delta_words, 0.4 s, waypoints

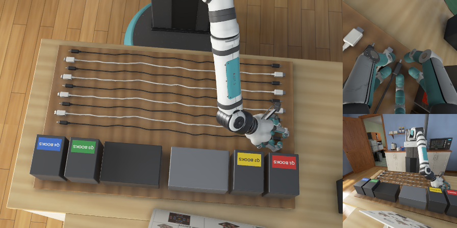R 365 1372 373, 72 69 -5, -27 22 -94, 38, tips 0 -28 147, 26 -9 147, 16 22 146, -15 21 146, -25 -9 146. Base. Camera 1412, 0 95 31, 100 0 0

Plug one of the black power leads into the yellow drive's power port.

R down 2 cw 1 close 4t500504500i497502500m498497500r502498501l502501501 B500500500
